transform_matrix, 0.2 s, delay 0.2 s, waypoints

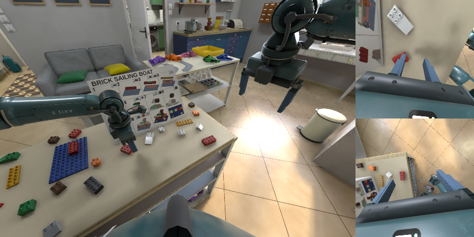R 451 -252 298, 13 -17 -98, -80 -60 0, 110. L 445 184 85, 4 -7 -100, -88 -48 0, 45. Base. Head 0 40. Camera 114 0 503, 76 0 -64, 0 -100 0
right matrix: 0.589 -0.798 0.129 0.451 -0.780 -0.603 -0.168 -0.252 0.212 -0.002 -0.977 0.298; gripper: 0.110
left matrix: 0.481 -0.876 0.036 0.445 -0.873 -0.483 -0.074 0.184 0.082 0.004 -0.997 0.085; gripper: 0.045
base: 0.000 0.000 0.000
head: 0.000 0.700

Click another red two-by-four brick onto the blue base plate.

right matrix: 0.595 -0.794 0.126 0.451 -0.779 -0.608 -0.154 -0.252 0.199 -0.007 -0.980 0.300
left matrix: 0.480 -0.877 0.038 0.460 -0.873 -0.481 -0.079 0.084 0.088 0.005 -0.996 0.096
head: -0.013 0.709
